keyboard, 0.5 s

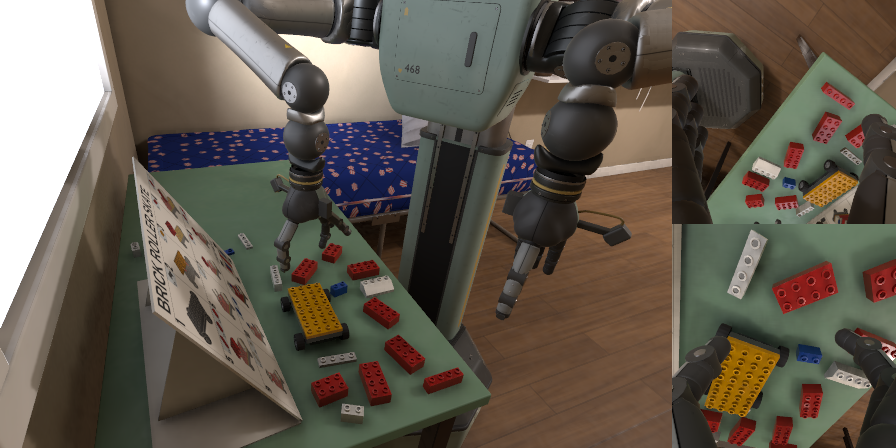R -38 444 648, 0 100 1, 65 -1 76, 87, tips 0 -54 145, 23 103 129, 0 50 147, -23 103 129. L 294 358 467, 0 100 1, -62 1 -78, 126, tips 0 76 145, 23 -74 147, 0 -74 147, -23 -74 147. Base. Camera 530, 3 50 86, 100 -5 0

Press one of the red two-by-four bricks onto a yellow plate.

R> a3 f16 w32 i1 q16 l1 x8 thumb 0 2 1 index 0 1 0 middle 0 -1 0 ring 0 1 0
